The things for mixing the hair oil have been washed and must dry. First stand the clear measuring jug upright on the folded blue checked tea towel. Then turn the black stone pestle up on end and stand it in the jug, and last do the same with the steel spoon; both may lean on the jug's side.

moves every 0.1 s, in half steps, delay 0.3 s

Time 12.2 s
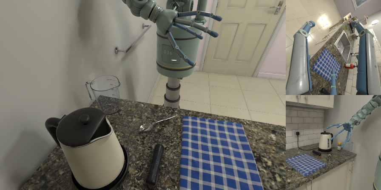C539 R554554395583548471471492405182t500400692i595469692m559581692r441581692l405469692e490478454

hold
R494500500501500504500
R481502501501502508500
R464502500501506515500
R444502499504510522500
R429504498505512530500
R420506497506514534500
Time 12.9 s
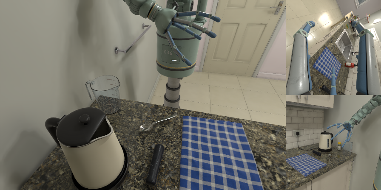C539 R551554395580552471471491405182t500400692i595469692m559581692r441581692l405469692e490477454

R414506497505516537500
R414506497505516537500
R418508498507516536500
R418510498507516536500
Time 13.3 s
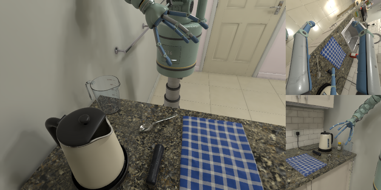C539 R535556395565568466464488407182t500400692i595469692m559581692r441581692l405469692e493468458

R418510498507516536500t500503501i495501502m497496502r503496502l505501502
R421510499507516536500t500510503i486504504m492488504r508488504l514504504
R422512496505516538500t500501501i498501501m499498501r501498501l502501501
R425514498505516537500t500505501i493502502m496494502r504494502l507502502
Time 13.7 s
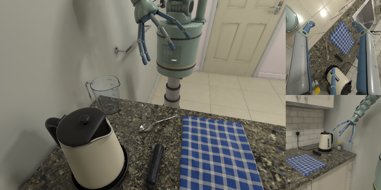C539 R516559394541584463458482411182t500400692i595469692m559581692r441581692l405469692e498459459

R427516499505518537500t500497498i505498497m503504497r497504497l495498497
R430520500507518536500t500501500i499500500m499499500r501499500l501500500
R431520497507516536500t500506501i491503501m494492501r506492501l509503501
R433522497505516537500t500501499i502499499m501502499r499502499l498499499
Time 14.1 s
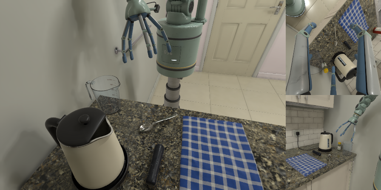C539 R495562394510593464453472416171t500407693i586472694m553573694r447573694l414472694e508454455

R435524498503516537500t500505500i497501501m498497501r502497501l503501501
R437526497504516539500t500498498i506498497m504505497r496505497l494498497
R440530499504516539500t500501499i500500499m500500499r500500499l500500499
R442536500503516537500t500507501i491503501m495493501r505493501l509503501
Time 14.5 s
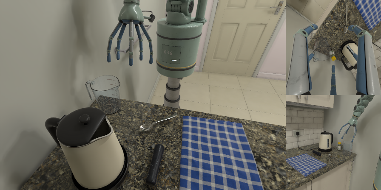C539 R481566394486593467452465420167t500409693i585472694m552572694r448572694l415472694e514455450

R446540498500514536500t500501500i499500499m500499499r500499499l501500499
R452544498498512537500t500504500i498501500m499498500r501498500l502501500
R467542497496510531500t500508500i492503501m494492501r506492501l509503501
R480536499495506521500t500498499i502499499m502502499r499502499l498499499
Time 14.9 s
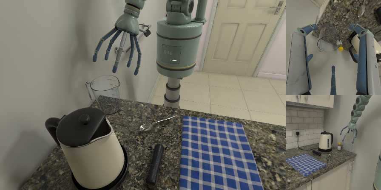C539 R466572393459587472454454424160t500413693i582473694m550569694r449570693l418473694e525463439

R491524499496504512500
R496512501
hold
hold
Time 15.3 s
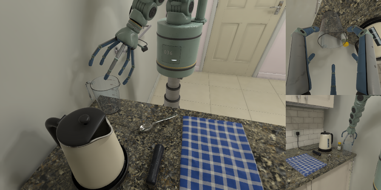C539 R458579393442577473459444428156t500415692i580474693m549568693r451568693l420474693e535478429

R500502500
R497514499t500499500i502499500m501501500r499501500l498499500
R493528498
R486548497t500499500l499500500
